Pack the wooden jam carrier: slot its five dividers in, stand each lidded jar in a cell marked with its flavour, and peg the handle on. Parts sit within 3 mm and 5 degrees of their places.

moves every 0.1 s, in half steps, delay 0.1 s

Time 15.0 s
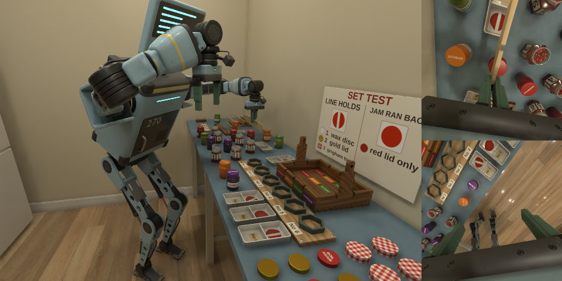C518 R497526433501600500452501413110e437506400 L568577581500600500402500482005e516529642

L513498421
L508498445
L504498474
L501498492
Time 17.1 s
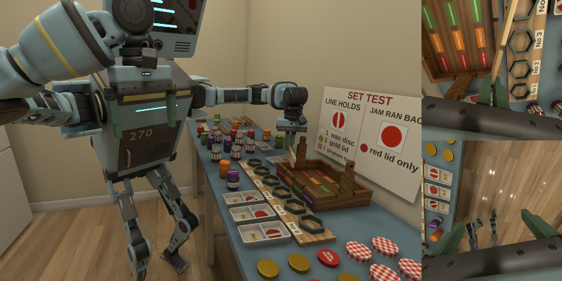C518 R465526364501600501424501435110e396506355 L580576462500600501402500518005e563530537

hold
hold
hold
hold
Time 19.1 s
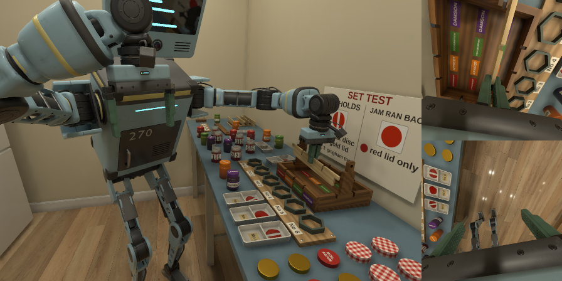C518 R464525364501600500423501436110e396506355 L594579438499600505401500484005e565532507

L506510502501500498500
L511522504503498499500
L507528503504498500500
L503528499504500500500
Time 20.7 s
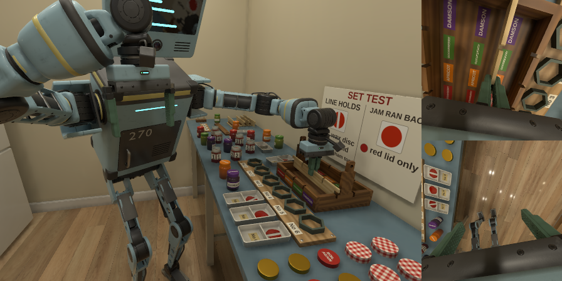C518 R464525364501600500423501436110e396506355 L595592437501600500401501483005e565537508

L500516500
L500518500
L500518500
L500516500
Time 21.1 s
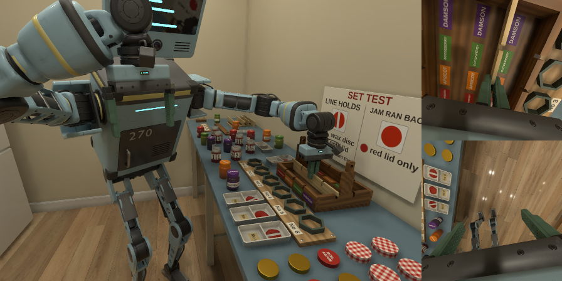C518 R464525364501600500423501436110e396506355 L595595437501600500401501483005e565539509

L500514500
L500510500
L500506500
hold
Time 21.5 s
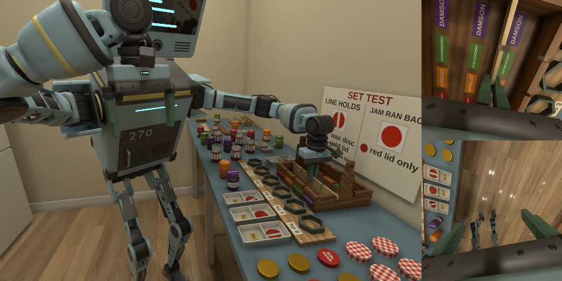C518 R464525364501600500423501436110e396506355 L595598437501600500401501483005e565540509

hold
L499502502500500500517
hold
hold
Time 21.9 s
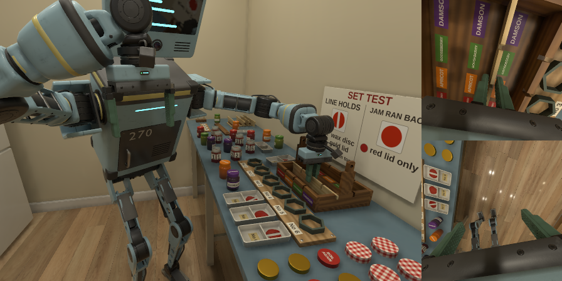C518 R464525364501600500423501436110e396506355 L595599437501600499401501483022e565540509

hold
hold
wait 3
L500478500
L500454500e504476501
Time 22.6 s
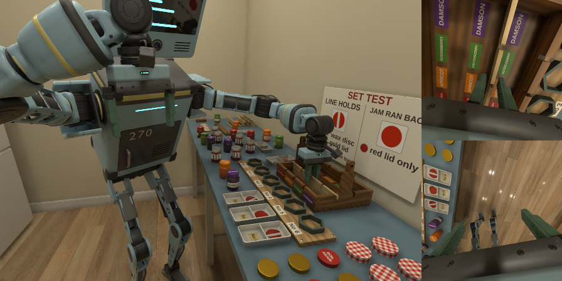C518 R464525364501600500423501436110e396506355 L595599437501600500401501483022e565540509

L495432509e505468510
L485426522e505468527
L468444544
L456472567
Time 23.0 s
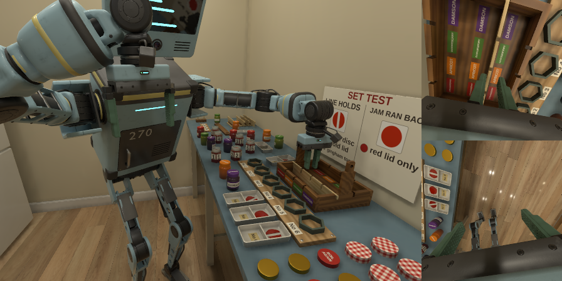C518 R464526364501600500423501436110e396506355 L593584441501600499401501483022e565534512

L449488577501500503500
L447496578
L457500563
L471500543
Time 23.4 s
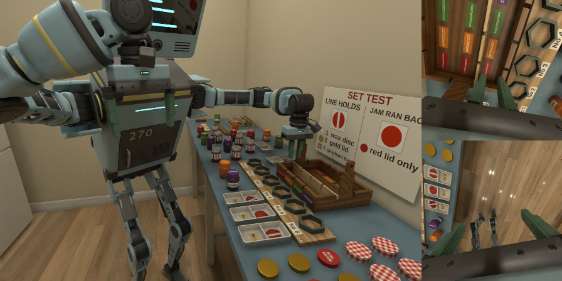C518 R464525364501600500423501436110e396506355 L583582457501600500401501483022e564533530

L483502521
hold
L500500500
hold
hold
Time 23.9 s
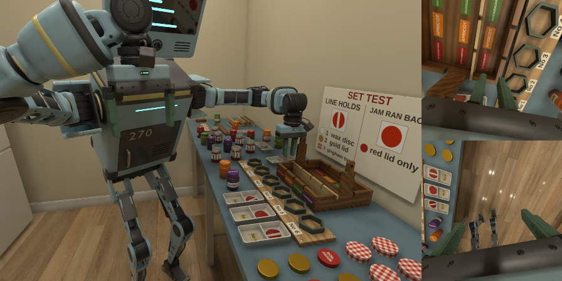C518 R464525364501600500423501436110e396506355 L580582461500600500401500483022e563533536

hold
B498501500
B491505500
B482511500
B472517500
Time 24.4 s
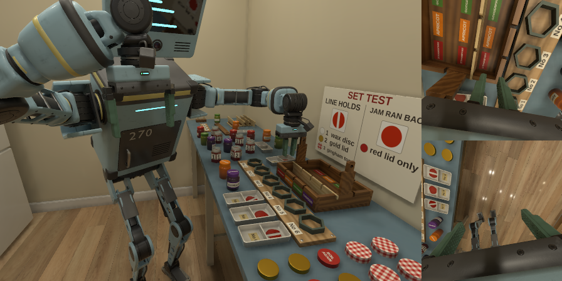C518 R464526365501600501423501436110e396506357 L580582461500600500401500483022e563533538

B463521501
B456525501
B450529500
B446531500
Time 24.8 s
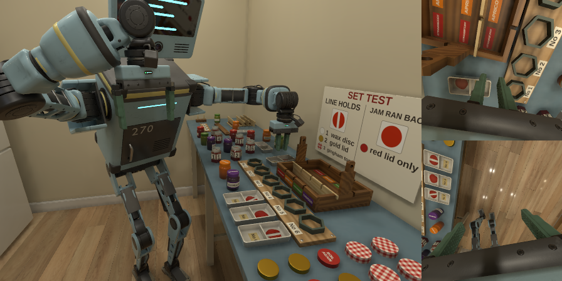C518 R461526382501600500423501436110e393506373 L577582479500600500401500483022e560533555

B443533501
B442533501
B442533500
B445532500
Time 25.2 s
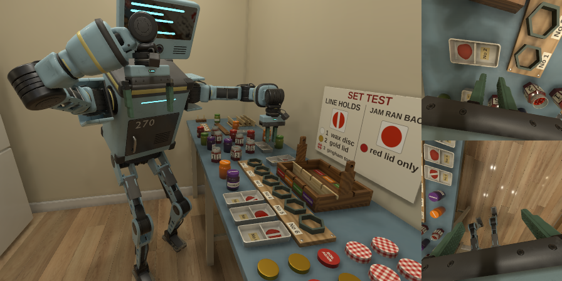C518 R456525410501600500424501436110e388506401 L572582507500600500401500483022e555533583

B449530500
B455526501
B462522501
B469518500
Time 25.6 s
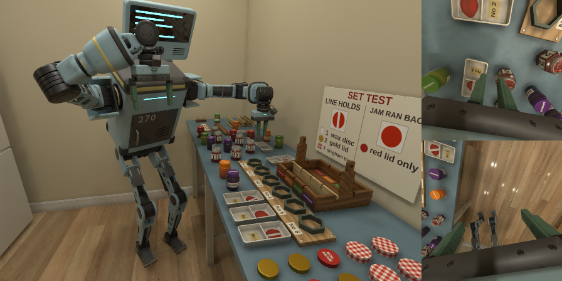C518 R452525437501600500424501435110e384506426 L567582533500600500401500483022e550533609

B478513500
B487507500
hold
hold
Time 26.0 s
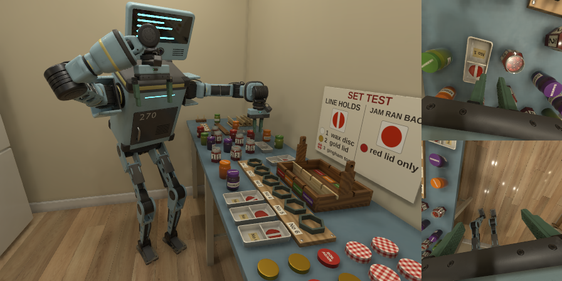C518 R450525449501600500424501435110e382506438 L565582545500600500401500483022e548533621

hold
hold
hold
hold
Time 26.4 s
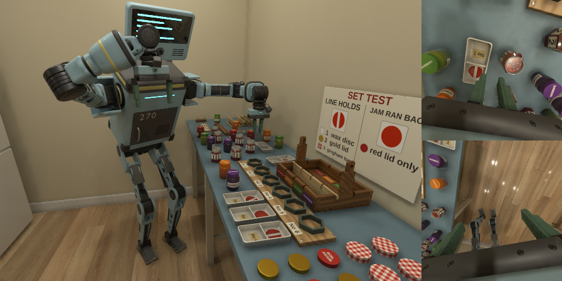C518 R450526447501600500424501435110e382506438 L565582544500600500401500483022e548533620

hold
L502498524500500500504
L505496555
L506494586
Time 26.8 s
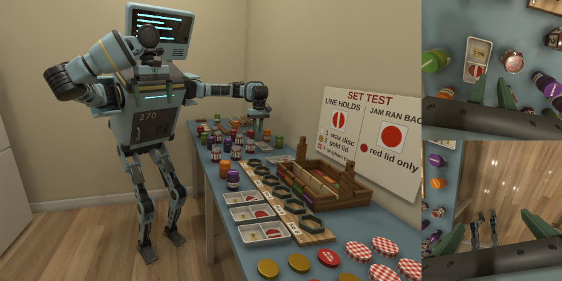C518 R450526447501600500424501435110e382506438 L565582546500600500401500483026e547533622

L506494603501500498500
L506494609
L507492612
L507492612501500498500
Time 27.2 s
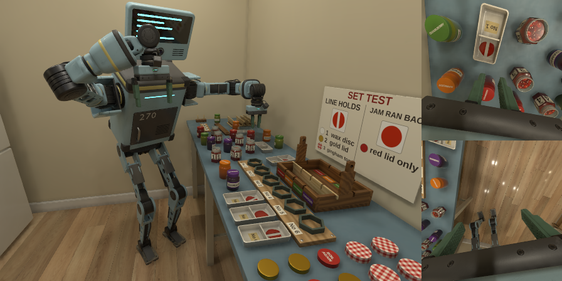C518 R450525448501600500424501435110e382506438 L567581564501600500401501483026e540530640

L508492610
L508492610
L508492610e435482565
L507494612501500498500e432490560
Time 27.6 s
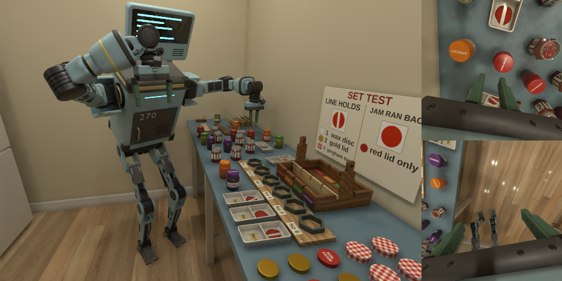C518 R450525448501600500424501435110e382506438 L569579591502600500401502483026e527525657

L508492610
L508492610
L508494610501498498500
L509494612
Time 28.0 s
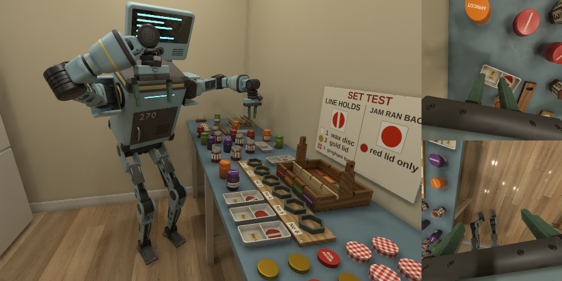C518 R450525448501600500424501435110e381506438 L571577612503600500402503483026e513522669

L508492610
L508492610e453500523
L508492610501500498500
L509494611
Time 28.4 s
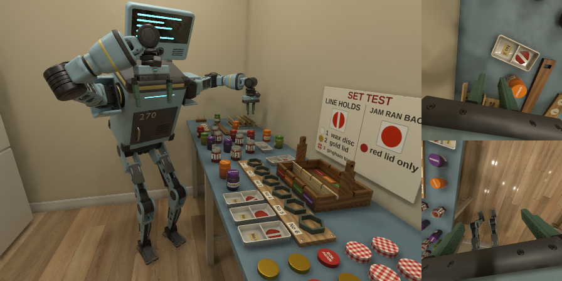C518 R450525448501600500424501435110e381506438 L573576639504600500402504482026e501520675

L508494610501500498500
L507492612
L509492612503500497500e485504505
L509492611
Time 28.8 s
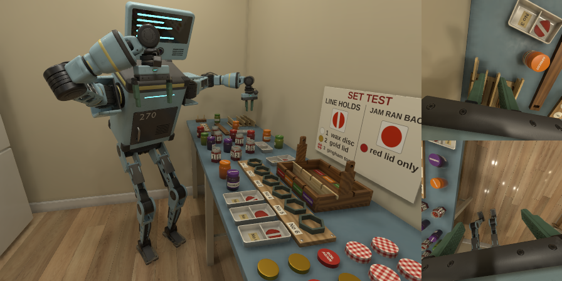C518 R450525448501600500424501435110e381506438 L575574664505600500402505482026e495519678

L508494608501500498500
L506506596
L505520577501500498500
L504534546
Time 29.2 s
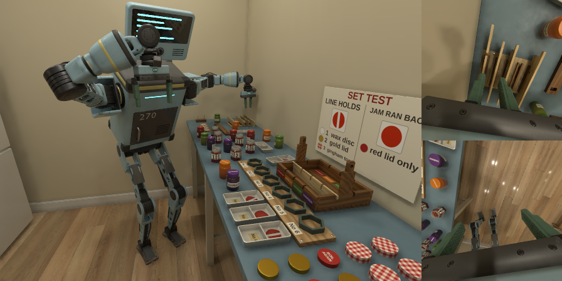C518 R450525448501600500424501435110e382506438 L576573684507600501402507482026e496521678

L504540519
L503528503
hold
hold
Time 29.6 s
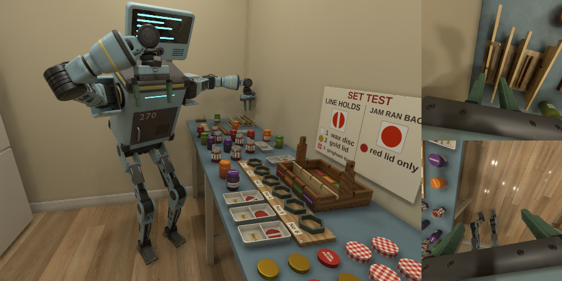C518 R450525448501600500424501435110e382506438 L577581693507600501402507482026e497523677

hold
L504518501
L509540504
L515556506
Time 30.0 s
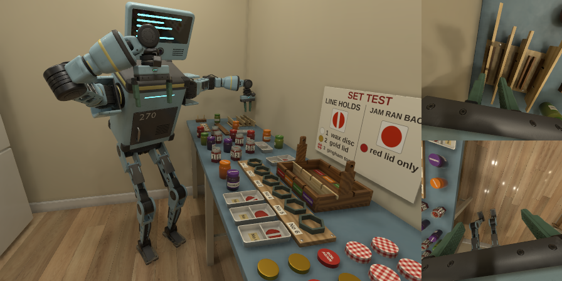C518 R449525448501600500424501435110e382506438 L578584693507600501402507482026e497523677

L515564506
L511558504
L507546503
L504536501
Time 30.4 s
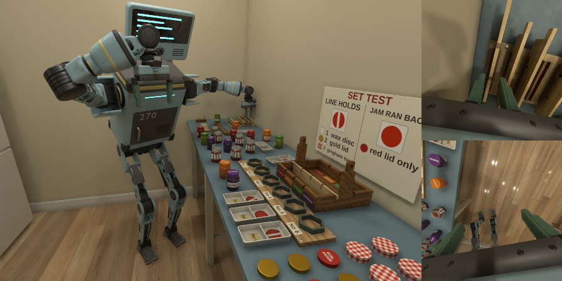C518 R450525448501600500424501435110e382506438 L581596694507600501402507482026e502528675

L502530501501498498500
L500518500
L500506500
hold
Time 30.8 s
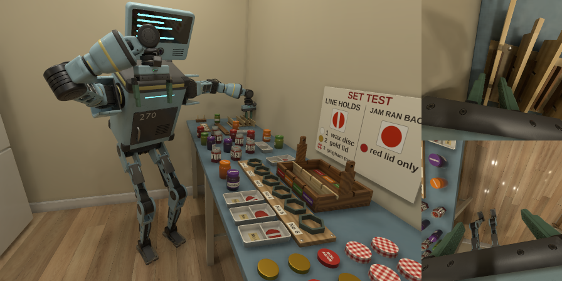C518 R450525448501600500424501435110e382506438 L581601694508600501402508482026e503530675

hold
L500500500500500500474
hold
hold
hold
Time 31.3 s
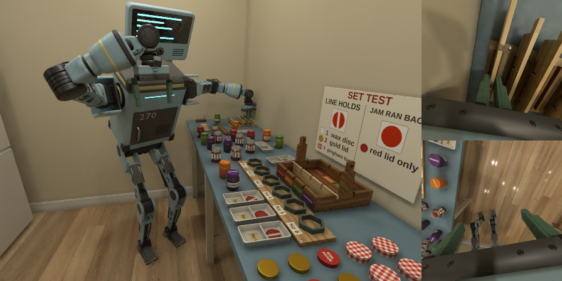C518 R450525448501600500424501435110e382506438 L581601694508600501402508482006e503530675

hold
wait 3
L500474500
L501448498
L499426487e489480507
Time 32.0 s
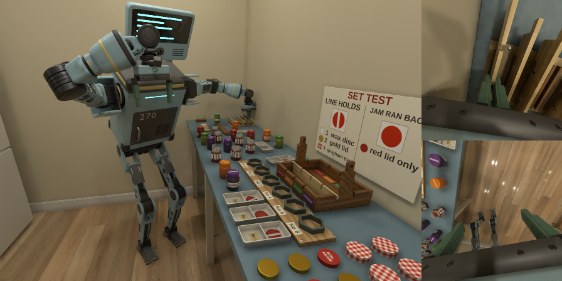C518 R450525448501600500424501435110e382506438 L581599694508600501402508482005e503529675

L497422469e486478508
L494442438499500502500e480482507
L492468409
L491486394
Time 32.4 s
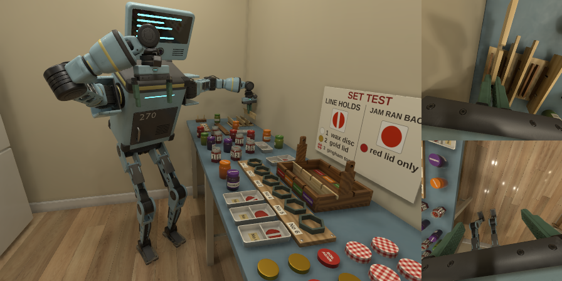C518 R450525448501600500424501435110e382506438 L580585687508600501402508482005e499525677

L490494391499500502500
L489496393499500504500
L488496391
L490494391
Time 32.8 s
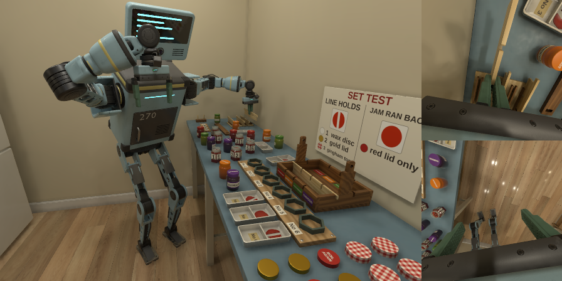C518 R450525448501600500424501435110e382506438 L578582664506600502402507482005e498522677

L491494389499502502500e525506490
L490494391
L490494391499500502500
L489496393
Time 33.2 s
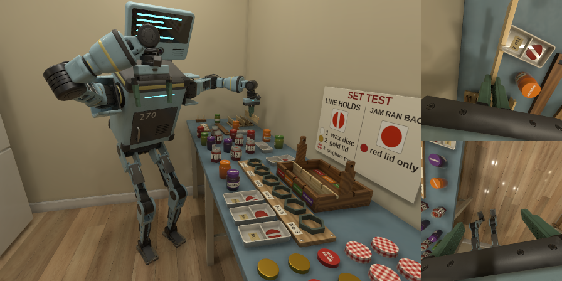C518 R450525448501600500424501435110e381506438 L575581640505600501402506482005e503523675

L490494391499500504500
L490494391
L490494391e557512462
L490494391e559520458
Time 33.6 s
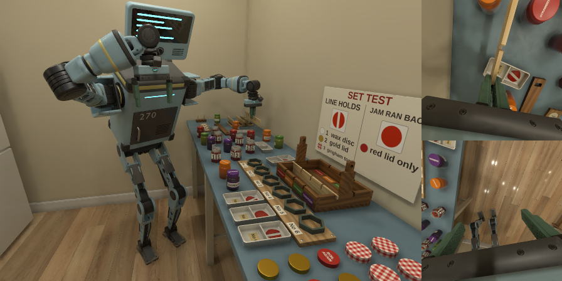C518 R450525448501600500424501435110e381506438 L573580617503600501402504482005e513523669

L490494391499500502500
L490494391
L489496393499500502500
L489494393
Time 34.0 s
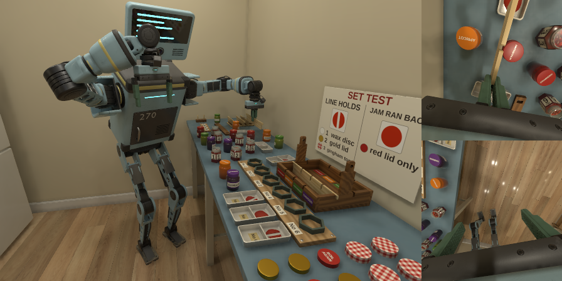C518 R450525448501600500424501435110e382506438 L570578593503600501402503482005e527526658

L490494391499500502500
L490494391
L490494391497500501500
L489494393
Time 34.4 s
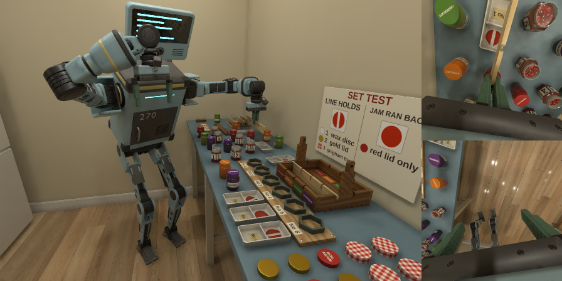C518 R450525448501600500424501435110e382506438 L567577570501600501402502482005e539528642

L491494400499500502500
L493494418
L496496443
L498498471
